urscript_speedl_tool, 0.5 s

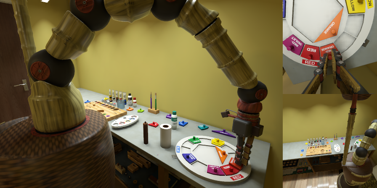R 379 400 470, 0 100 0, 87 0 49, 9. Base. Camera 446, -1 25 97, 100 3 0

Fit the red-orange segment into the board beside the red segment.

speedl(in_tool([-0.001, 0.000, 0.010, 0.00, 0.00, 0.00]), a=5)
rq_move(255)
set_base([0.000, 0.000, 0.000])
